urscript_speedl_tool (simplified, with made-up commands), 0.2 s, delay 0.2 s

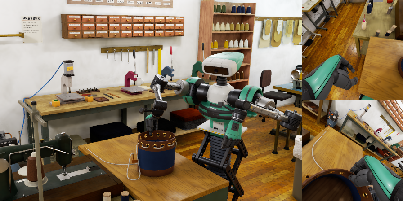R 6 657 1763, 0 100 1, -38 -1 93, 0, tips 15 41 124, 20 53 125, 1 54 125, -12 52 122, -27 50 109. L 371 612 1492, -23 89 40, 24 -35 91, 8, tips 15 -31 124, 15 -63 126, 7 -44 74, -10 -40 66, -22 -39 59. Base. Camera 1708, 0 25 97, 100 -2 0

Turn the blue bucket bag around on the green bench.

right: speedl(in_tool([0.000, 0.000, 0.000, 0.00, 0.00, 0.00]), a=5)
right: rq_move(254)
right: set_thumb([-0.003, -0.021, 0.019])
right: set_index([0.004, 0.013, 0.009])
right: set_middle([0.000, 0.000, 0.000])
right: set_ring([-0.001, 0.005, 0.002])
right: set_little([0.000, 0.000, 0.000])
left: speedl(in_tool([0.000, 0.000, 0.000, 0.00, 0.00, 0.00]), a=5)
left: rq_move(235)
left: set_thumb([0.000, 0.000, 0.000])
left: set_index([0.000, 0.000, 0.000])
left: set_middle([0.000, 0.000, 0.000])
left: set_ring([0.000, 0.000, 0.000])
left: set_little([0.000, 0.000, 0.000])
set_base([0.000, 0.000, 0.00])
